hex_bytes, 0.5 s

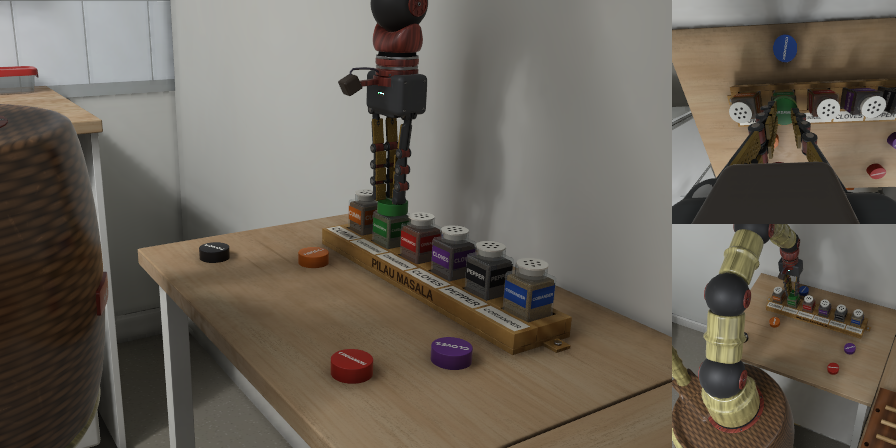R 91 300 1107, 0 100 0, 51 0 -86, 22. Base. Camera 416, 0 31 95, 100 -1 0

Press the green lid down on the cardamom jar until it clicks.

6F878559C7FD807801878800800800
